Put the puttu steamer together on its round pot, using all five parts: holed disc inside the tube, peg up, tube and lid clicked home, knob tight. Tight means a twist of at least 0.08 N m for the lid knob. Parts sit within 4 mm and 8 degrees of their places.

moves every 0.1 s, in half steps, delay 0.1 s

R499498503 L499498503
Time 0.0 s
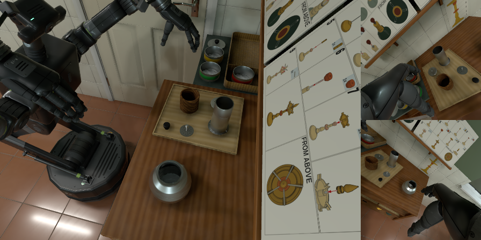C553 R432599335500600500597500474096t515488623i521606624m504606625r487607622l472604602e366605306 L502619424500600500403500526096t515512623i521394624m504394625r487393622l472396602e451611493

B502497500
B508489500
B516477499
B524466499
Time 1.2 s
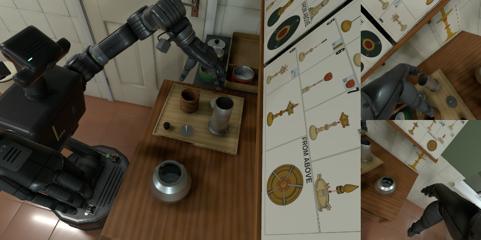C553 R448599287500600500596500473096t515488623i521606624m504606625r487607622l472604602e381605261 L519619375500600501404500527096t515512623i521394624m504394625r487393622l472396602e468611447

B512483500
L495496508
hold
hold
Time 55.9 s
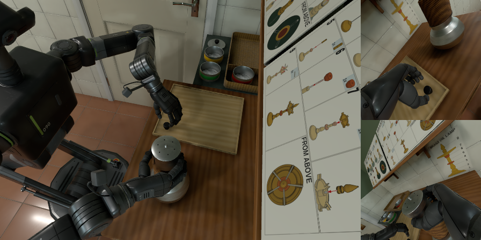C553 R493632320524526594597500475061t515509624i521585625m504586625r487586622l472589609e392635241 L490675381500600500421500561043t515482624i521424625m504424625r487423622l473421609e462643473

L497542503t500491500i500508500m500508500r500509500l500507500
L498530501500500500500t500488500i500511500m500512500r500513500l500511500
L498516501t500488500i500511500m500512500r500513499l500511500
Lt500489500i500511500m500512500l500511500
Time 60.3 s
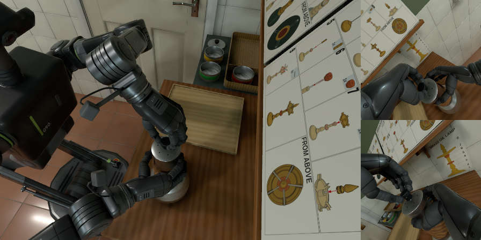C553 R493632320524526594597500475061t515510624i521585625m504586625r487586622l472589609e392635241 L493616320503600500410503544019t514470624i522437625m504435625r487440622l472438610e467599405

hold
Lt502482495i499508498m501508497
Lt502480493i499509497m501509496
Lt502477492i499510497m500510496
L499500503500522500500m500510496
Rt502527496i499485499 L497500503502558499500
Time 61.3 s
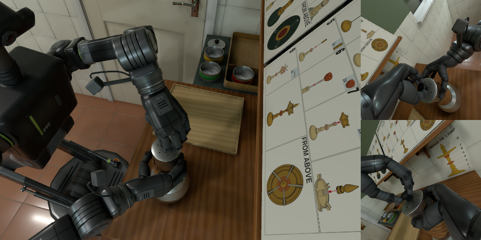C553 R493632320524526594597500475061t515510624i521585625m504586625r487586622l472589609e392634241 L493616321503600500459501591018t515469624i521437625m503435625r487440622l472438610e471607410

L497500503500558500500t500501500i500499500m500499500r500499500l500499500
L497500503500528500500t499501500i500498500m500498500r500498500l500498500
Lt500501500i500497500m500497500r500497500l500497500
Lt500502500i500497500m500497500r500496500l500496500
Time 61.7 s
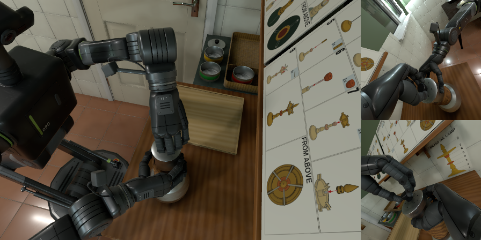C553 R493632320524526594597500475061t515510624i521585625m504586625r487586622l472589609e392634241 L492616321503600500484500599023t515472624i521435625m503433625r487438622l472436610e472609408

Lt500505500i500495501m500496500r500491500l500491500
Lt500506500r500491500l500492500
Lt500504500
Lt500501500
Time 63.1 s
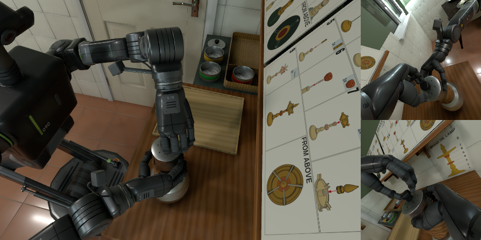C553 R493632320524526594597500475061t515509624i521585625m504586625r487586622l472589609e392634241 L496616322503600500484500599032t515477624i521429626m504429625r487429622l472427610e472609408

L486498518498494501500
L474498499498492501500i499503499
L460500490500492500500
L450500487502494499500i500505499
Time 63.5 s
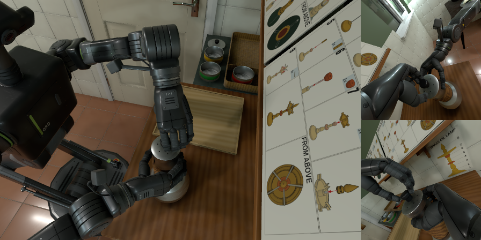C553 R493632321524526594597500475061t515509624i521585625m504586625r487586622l472589609e392634241 L494616324503600500479501598034t515477624i521427626m504429625r487429622l472427610e473610411

L443500492500494500500i500504500m500501500
L448500492500492500500i500501500
L490498480498492501500i500499500
L537496469500492500500r501503499
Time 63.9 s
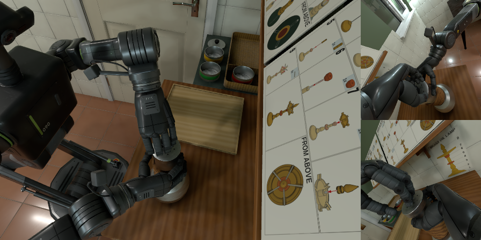C553 R493632320524526594597500475061t515509624i521585625m504586625r487586622l472589609e392634241 L484617321503600500475501597031t515477624i521431625m504429625r487427622l472427610e472610411

L557498480500492500500e489488472
L542498503500494500500
L532496518497494499500
Rt501526496 L532496518497492499500
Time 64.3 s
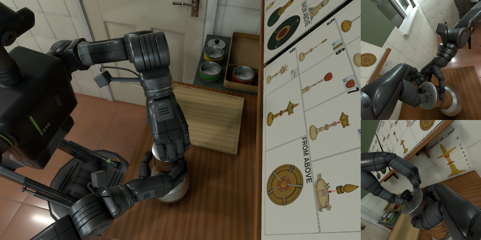C553 R493632320524526594597500475061t516510625i521586625m504587625r487586622l472589609e392635241 L493616318503600500470500596034t519478625i521430625m504430625r488429621l472427610e471608406

L533498509499492498500t495497499
L528498506500492500500t495494499
L503500525500492500500t497494499
L477500545500492500500
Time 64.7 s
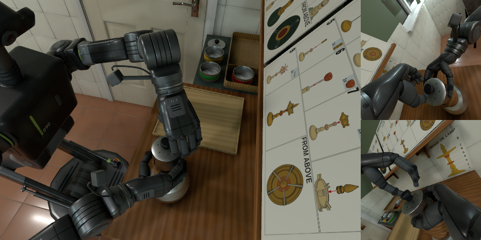C553 R493632320524526594597500475061t515510624i521586625m504586625r487586622l472589609e392635241 L499616320503600500465501594032t514477624i521430625m504430625r488429621l472427610e471608407

L466498534499494498500t501500500
Rt500525497 L468498506500494500500t502501500
L461500483500494500500
L453500477500492500500i501504500
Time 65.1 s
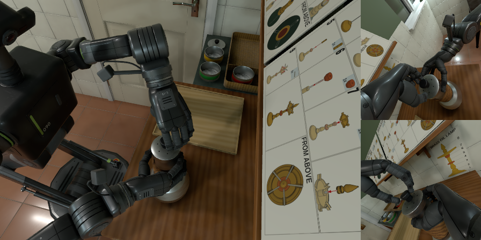C553 R493632321524526594597500475061t515509625i521585625m504586625r487586622l472589609e392634241 L493616324503600500461501592033t514476624i520427625m504430625r488429621l472427610e472609413

Rt501528496 L445500480500492500500i501504500
Rt502531495r500496500 L450500483500494500500i500501500
Ri500485499 L496498478500494500500
L545496478498492501500e492490473
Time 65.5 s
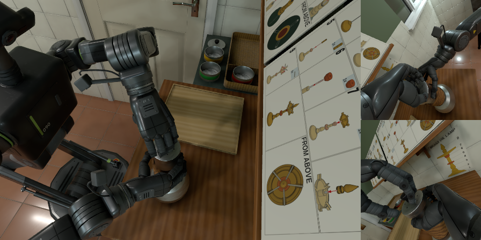C553 R493632320524526594597500475061t515509625i521585625m504586625r487585622l472589609e392634241 L485617319504600500456502590031t515476624i521431625m504429625r487427622l472427610e472607410

L559496492499492503500
Ri499484498m500492499 L544496513500492500500
L528496522499494498500
L530498523499492498500t496499500
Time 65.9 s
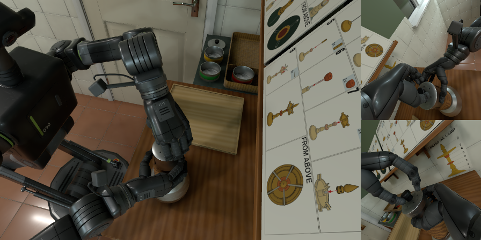C553 R494632320524526594597500475061t516510625i521586625m504587625r487586622l472589609e392635241 L494616318503600500452501587033t519478624i521430625m504430625r488429621l472427610e470606407

Rt500527496 L532498516498492501500t494497500
Rt500525496i500483499m501491499r500496500 L529498514500492500500
Ri500484499 L499498526499494498500t496493499
Rt500524496i500485499m501492499 L468498540499492498500
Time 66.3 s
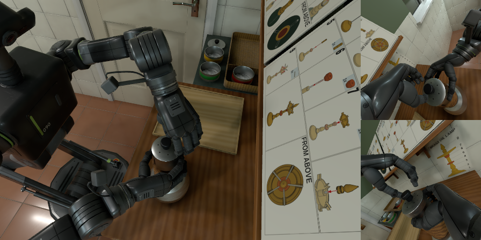C553 R493632320524526594597500475061t515510625i521585625m504586625r487586622l472589609e392635241 L499616321503600500447501585032t513477624i521430625m504430625r488429621l472427610e471606410

Rt500524497i499486499 L459498527499492498500t501499500
Rm500493499 L466498500500492500500t502501500
L465500477501494502500
Rt501526496 L458502469501494502500
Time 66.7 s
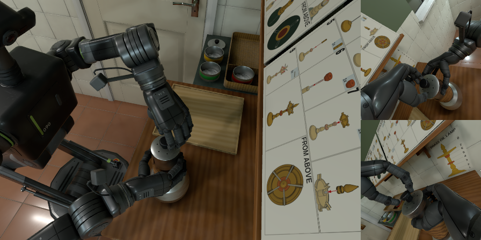C553 R493632321524526594597500475062t515509625i521585625m504586625r487585622l472589609e392634241 L493616324503600500442502582032t514476624i521427626m504430625r488429621l472427610e472606413

Rt501528496i500486499m500493499 L452500469500494500500i500504500
Rt501529495r501496500 L454500470500494500500t501501500i500501500
Ri500485499 L500498478500492500500
L547498488500492500500i500499500e492494479
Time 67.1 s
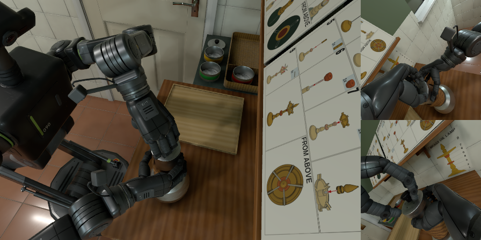C553 R493632320524526594597500475061t515509624i521585625m504586625r488586622l472589609e392635241 L486617317503600500438502579032t515477624i521430625m504430625r488429622l472427610e470604407

L560496505498492501500
Rt501527496i499485499m500492499 L540496521498494501500
Rt501526497r500496500 L523498527499492498500
Rt500524497i499486499m500492499 L525498527499492498500t496499500
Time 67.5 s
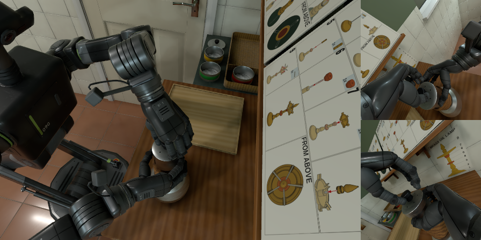C553 R493632320524526594597500475061t515510624i521586625m504587625r488586622l472589609e392634242 L495616319503600500435502576035t519480625i521430625m504430625r488429621l472427610e470604408

Rt500523497r500496500 L529498521499492498500t495496500
Ri500486499 L527500520500492500500t495494500
Rt500524497i500485499 L496500527500492500500t496493499
Rt501527496i500485499 L461500532500494500500t499494499
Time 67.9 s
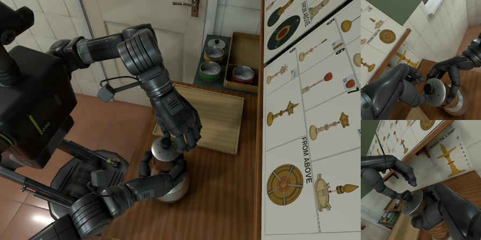C553 R493632320524526594597500475062t515509625i521585625m504586625r487586622l472589609e392634241 L499617323503600500430502572032t513476625i521430625m504430625r488429621l472427610e470604410

Rt501529495i500484498m500492499 L453498518500494500500t501499500
Rt501530495 L467498491500492500500t502501500
L471500470500492500500
L466500462500494500500t501502500i501504499
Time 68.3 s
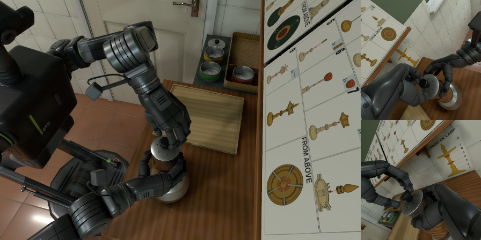C553 R493632321524526594597500475061t515509625i521585625m504586625r487585622l472589609e392634241 L492617323503600500427502569032t514475624i521426626m504430625r488429621l472427610e471604412

Rt501529495i499485499 L460498462500494500500i501504499e483484468
L462498463500494500500i500501500
Rt501528496i499486499 L505498479498492501500
L548496497498492501500
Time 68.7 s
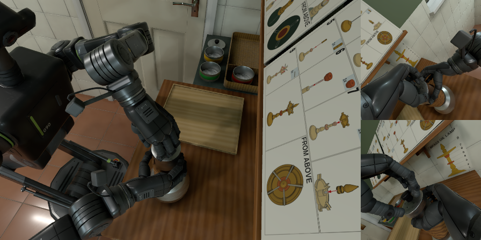C553 R493632320524526594597500475061t515510625i521585625m504586625r487586622l472589609e392635241 L487617315503600500424502565032t515477624i521430625m504430625r488429622l472427610e467601404

Rt501525496m500493499 L559498520498492501500
Rt501524497i500486499 L537498529500494500500
Ri500487499 L519496531500494500500
Rt500523497 L519496531499492498500
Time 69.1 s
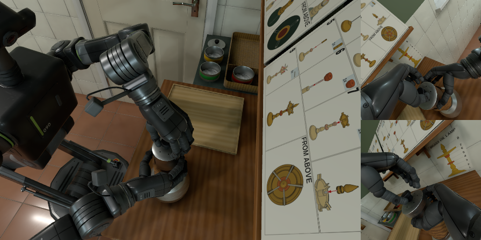C553 R493632321524526594597500475061t515510625i521586625m504587625r487586622l472589609e393635241 L495617319502600500421502561035t519480625i521430625m504430625r488429621l472427610e468602406

L526498529499492498500t495496500
L523498526499492498500t494494499
Rt500524496i499485499m501492499 L490500525500492500500t496493499
Rt500526496i499485499 L456500524500492500500t498494499
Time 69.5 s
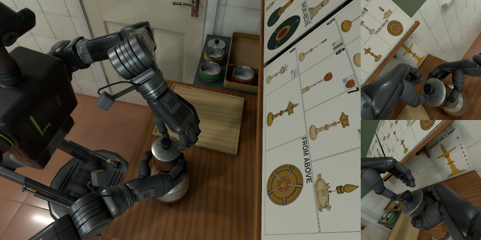C553 R493632320524526594597500475062t515510625i521586625m504586625r487586622l472589609e392635241 L499617323503600500418503557033t513478624i521430625m504430625r488429621l472427610e469603409

Rt500528496i499484499m500492499 L452498508500494500500t501499500
L471496486500494500500t502501500
Rt501528496i500485499 L478498466500494500500e484482463
L473500457500492500500e481484456
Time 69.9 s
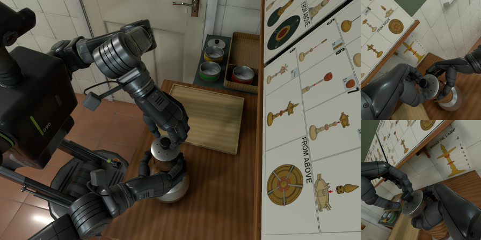C553 R493632320524526594597500475061t515509625i521585625m504586625r487586622l472589609e392635241 L492617322503600500415503552032t514476624i521427626m504429626r488429621l472427610e469601408

L468498455500492500500t501501500i500504499e479486450
L466500457500494500500i500501500e476482455
L490498474500494500500e479478474
L519498499500494500500i500499500e490486497
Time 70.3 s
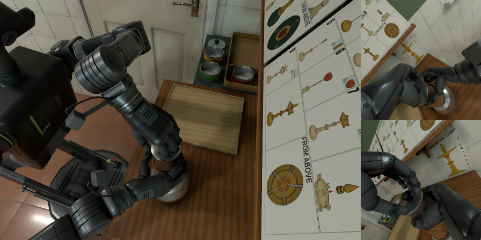C553 R493632320524526594597500475061t515509625i521585625m504586625r487586622l472589609e392634241 L487617314503600500413503549031t515477624i521431625m504429625r487427622l472427610e465598402

L536496531498492501500
L534496549498492501500
L520498540
hold
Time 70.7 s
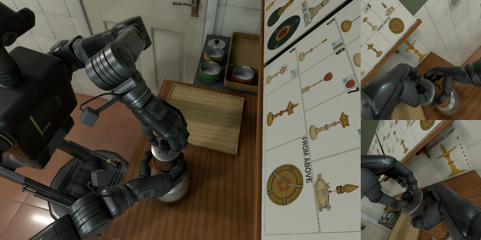C553 R493632320524526594597500475061t515509625i521585625m504586625r487586622l472589609e392634241 L493617320503600500410503544032t515477624i521430625m504430625r488429621l472427610e466597405

L499498503
hold
hold
hold
L503496520
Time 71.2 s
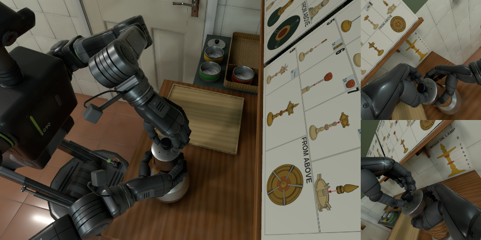C553 R493632320524526594597500475061t515509625i521585625m504586625r487586622l472589609e392635241 L494617320503600500410503544032t515477624i521430625m504430625r488429621l472427610e466597406

L506494532
L497494536
L481498522
L479498502
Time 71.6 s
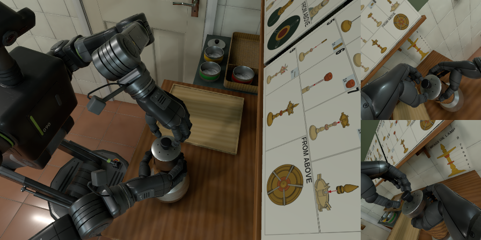C553 R493632320524526594597500475061t515509625i521585625m504586625r487586622l472589609e392635241 L494617325503600500410503544032t515477624i521429625m504430625r488429621l472427610e467598410

L484498480
L484500463i500505500
L476500456i501506500
L469500454i501506499e480488459
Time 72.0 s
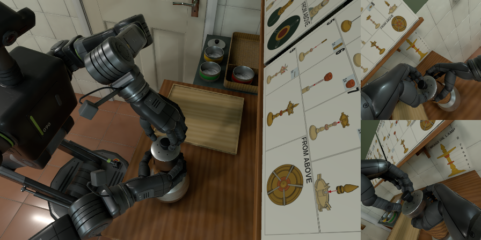C553 R493632320524526594597500475061t515509625i521585625m504586625r487586622l472589609e392635241 L491617320503600500410503544033t515477624i521429626m504427626r488429621l472427610e466597405

L470500456i500501499e475480458
L510498481i500499500m500504499e484482480
L547498510m500501499e500496504
L553496533
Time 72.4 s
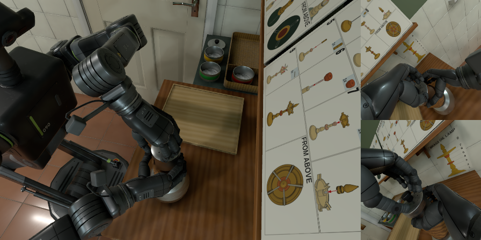C553 R493632320524526594597500475061t515509625i521585625m504586625r487586622l472589609e392635241 L490617314503600500410502544031t515477624i521430625m504430625r488429622l472427610e463594401

L529498536m500499500
L510498532
L512498532
L520500531t495497500
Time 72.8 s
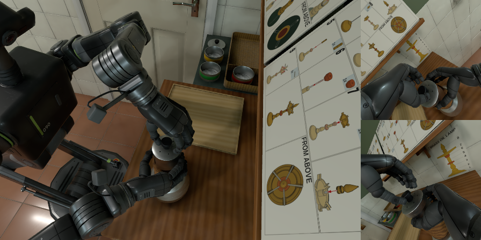C553 R493632321524526594597500475061t515510625i521586625m504586625r487586622l472589609e392634241 L496616321503600500410503544035t518480625i521430625m504430625r488429621l472427610e465595407

L520500529t495495500
L488500524
L453498516
L451498500t501500500
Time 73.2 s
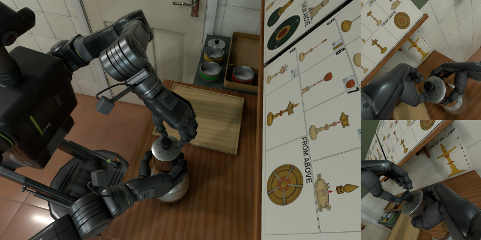C553 R493632320524526594597500475061t515510625i521585625m504586625r487586622l472589609e392634241 L495617325503600500410503544031t513476625i521430625m504430625r488429621l472427610e467595412

L474498482
Rt501529495 L482500464e486492465
L477500457t501501500i500505499
L469498454i500505499
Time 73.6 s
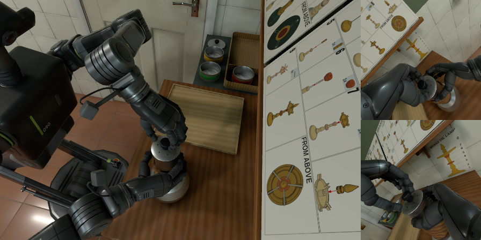C553 R493632320524526594597500475061t515509625i521585625m504586625r487586622l472589609e392635241 L491617321503600500410503544033t514476625i521428626m504427625r488429621l472427610e465594409

L470500456i500501500m500504500e477486457
L507498480e484486480
L546498508i500499500m500501500e497494503
Rt501527496 L553496533r500502500
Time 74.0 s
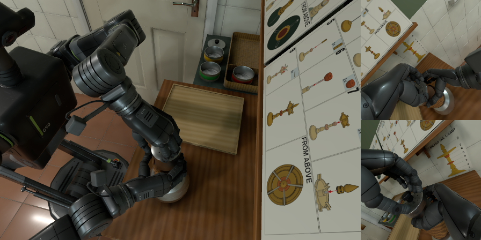C553 R493632320524526594597500475061t515510625i521585625m504586625r487586622l472589609e392635241 L491617315503600500410502544032t515477625i521430625m504430626r488429621l472427610e462592403

L531496537
Rt501525497i499486499 L510498532
L512498532
Rm501493500 L520498529t496497499
